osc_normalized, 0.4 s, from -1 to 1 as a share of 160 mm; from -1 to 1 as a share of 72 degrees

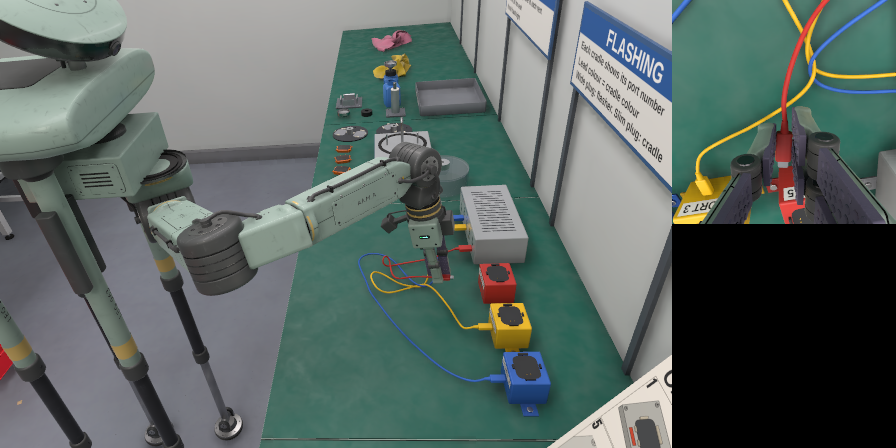R 766 -83 871, 18 -1 -98, 22 98 3, 11. Base. Camera 653 -841 1525, -8 82 -57, 99 4 -9

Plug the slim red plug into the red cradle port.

[0.214, 0.053, -0.130, -0.010, 0.116, 0.137, 0.90, 0.000, 0.000, 0.000]
